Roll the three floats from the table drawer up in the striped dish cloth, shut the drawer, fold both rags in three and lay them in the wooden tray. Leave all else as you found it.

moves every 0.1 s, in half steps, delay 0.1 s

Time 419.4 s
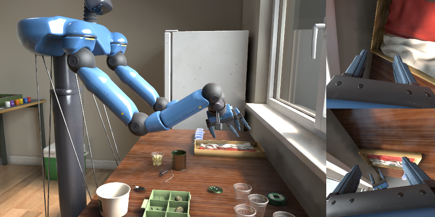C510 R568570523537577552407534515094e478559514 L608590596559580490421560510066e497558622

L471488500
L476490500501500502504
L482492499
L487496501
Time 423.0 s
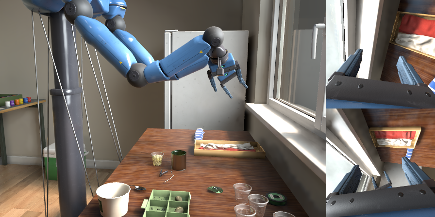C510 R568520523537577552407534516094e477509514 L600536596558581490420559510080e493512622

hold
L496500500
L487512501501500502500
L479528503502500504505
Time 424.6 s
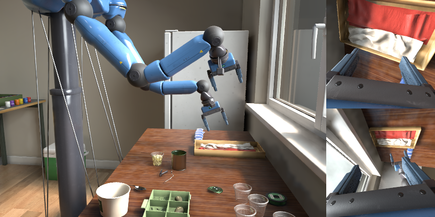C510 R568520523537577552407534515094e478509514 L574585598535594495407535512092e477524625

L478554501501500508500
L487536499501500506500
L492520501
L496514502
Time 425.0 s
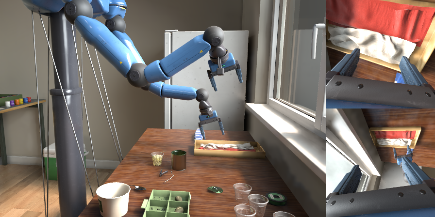C510 R568520523537577552407534515094e478509514 L569597598529596496405530512092e478524624

L496516502501500502500
L498520501
L497522499
L496522500
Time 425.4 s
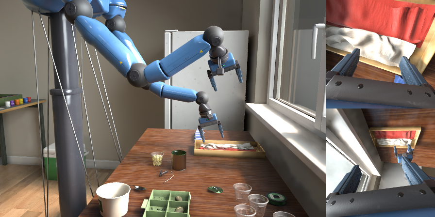C510 R568520523537577552407534515094e478509514 L569601598528596497405529513092e479523624

L496522502
L498520501499500503500
L498516501
L498512501500500500500
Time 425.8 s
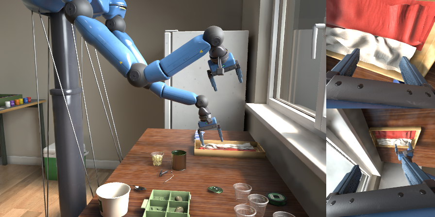C510 R568520523537577552407534515094e478509514 L568605598527596496405528512092e480522623

hold
L496500500
L492500501
L490502502
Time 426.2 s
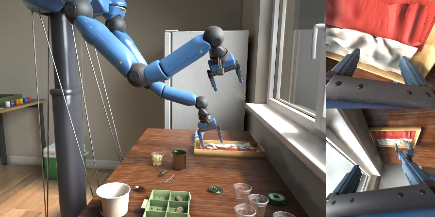C510 R568520523537577552407534515094e478509514 L567607598528596496405528513092e480522624

L492500501
L492500501
L492500501
L492500501
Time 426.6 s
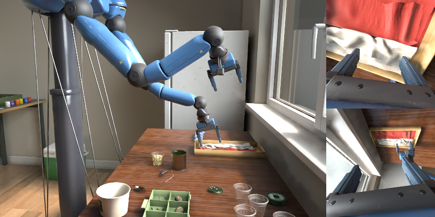C510 R568520523537577552407534515094e478509514 L566607599528596496405528513092e478524624

L492500501
L494500501
hold
hold
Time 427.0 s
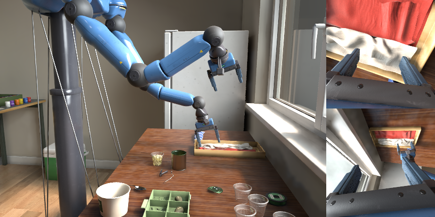C510 R568520523537577552407534515094e478509514 L564607599528596496405528513092e476524624

L500498500
L502488499
L502472499
L502452499
L500436500499500498500
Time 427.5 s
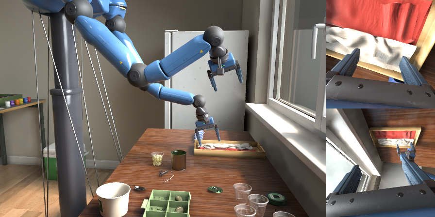C510 R568520523537577552407534515094e478509514 L565604599528596496405528513092e476525625

L499424498498500496500
L497420497499500494500
L497418497498500490500
L498418496496500491500
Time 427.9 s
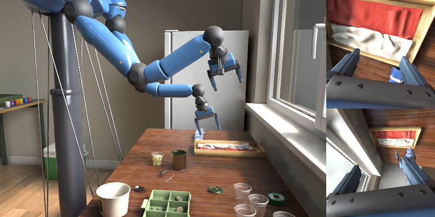C510 R568520523537577552407534515094e478509514 L564585598532595495406532512092e469528627

L500418496498500490500
L502418495499500492500
L502420495499500492500
L506418493499500492500
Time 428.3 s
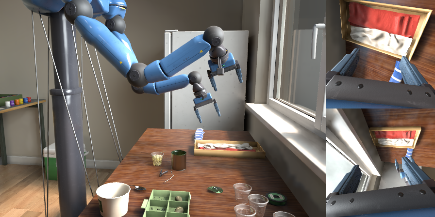C510 R568520523537577552407534515094e478509514 L564567597538592493409539511092e468529627

L506424493499500492500
L506430493499500492500
L505446496499500494500
L503464497500500496500
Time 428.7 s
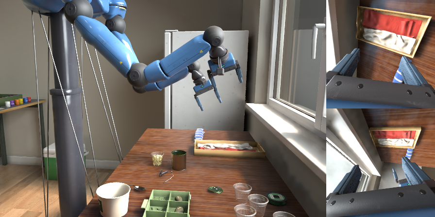C510 R568520523537577552407534515094e478509514 L565552596543590492411544511092e469528626

L501482497
hold
hold
hold
